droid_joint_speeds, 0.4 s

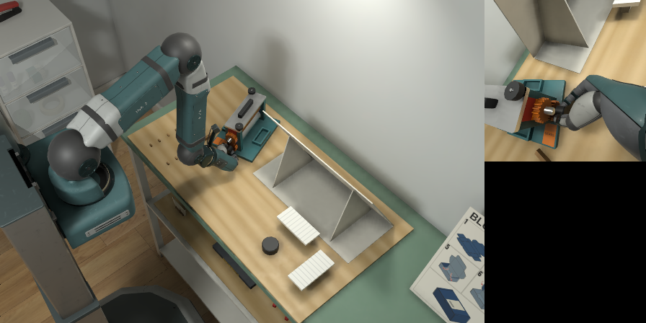R joints -10 68 120 -49 108, 531 115 48, 54 68 -49, 34 -71 -62, 7, tips 15 30 124, 16 61 126, 7 44 65. Torso joints 855. Base. Camera -62 -895 1467, 33 52 -78, 83 -56 -2

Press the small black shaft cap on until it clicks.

[0.00, 0.00, 0.01, -0.01, 0.00, 1.00, 0.002, 0.004, -0.002, 0.002, -0.002, -0.003, 0.000, 0.003, -0.002, 0.000, 0.000, 0.000, 0.000]
